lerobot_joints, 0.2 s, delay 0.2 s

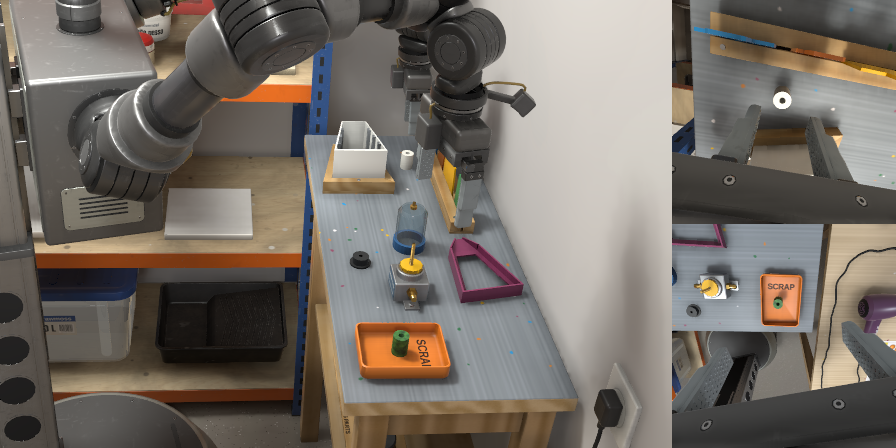R joints -19 142 25 97 -78 47 124, 451 -451 292, 0 0 -100, 0 -100 0, 110. L joints 111 -5 -126 51 -70 38 131, 660 78 102, 5 -2 -100, -28 -96 1, 46. Torso joints 648. Base. Camera -73 -1369 926, 32 77 -55, 94 -34 7
{"right_j1.pos": -19.5, "right_j2.pos": 142.3, "right_j3.pos": 25.3, "right_j4.pos": 97.1, "right_j5.pos": -77.6, "right_j6.pos": 47.2, "right_j7.pos": 123.8, "right_grip.pos": 100, "left_j1.pos": 111.0, "left_j2.pos": -5.1, "left_j3.pos": -126.0, "left_j4.pos": 51.0, "left_j5.pos": -70.2, "left_j6.pos": 38.2, "left_j7.pos": 131.1, "left_grip.pos": 42, "t1.pos": 648.3, "forward.pos": 0.0, "left.pos": 0.0, "turn_left.pos": 0.0}

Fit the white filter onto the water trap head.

{"right_j1.pos": -19.3, "right_j2.pos": 142.2, "right_j3.pos": 25.3, "right_j4.pos": 97.2, "right_j5.pos": -77.6, "right_j6.pos": 47.1, "right_j7.pos": 123.8, "right_grip.pos": 100, "left_j1.pos": 106.8, "left_j2.pos": -4.3, "left_j3.pos": -125.0, "left_j4.pos": 51.8, "left_j5.pos": -68.5, "left_j6.pos": 33.8, "left_j7.pos": 132.1, "left_grip.pos": 42, "t1.pos": 648.4, "forward.pos": 0.0, "left.pos": 0.0, "turn_left.pos": 0.0}
